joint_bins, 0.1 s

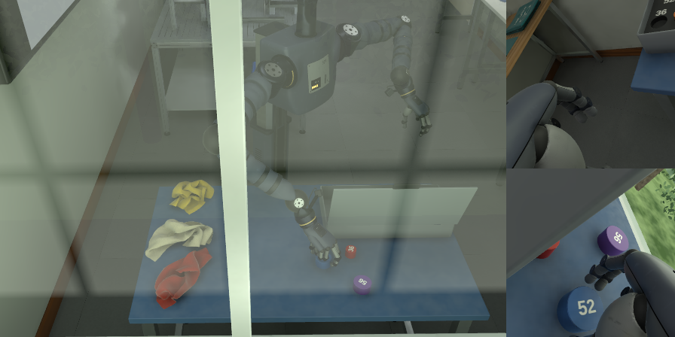R joints 61 76 -99 100 38 -25 53, 483 -407 34, 0 0 -100, 100 9 0, 63, tips 15 8 125, 24 87 126, 6 86 125, -10 40 66, -21 39 60. L joints 66 82 -91 140 31 -62 74, 397 281 163, 0 0 -100, -100 1 0, 60, tips 15 -9 124, 24 -84 125, 7 -85 125, -10 -40 66, -21 -39 60. Torso joints 763. Base. Camera 1127 -1390 1272, -56 57 -60, 72 69 -2

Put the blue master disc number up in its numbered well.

127 127 128 127 127 129 129 176 128 128 128 128 128 128 128 128 128 128 128 128 128 128 128 128 128 128 128 128 128 128 160 128 128 128 128 128 128 128 128 128 128 128 128 128 128 128 128 128 128 128
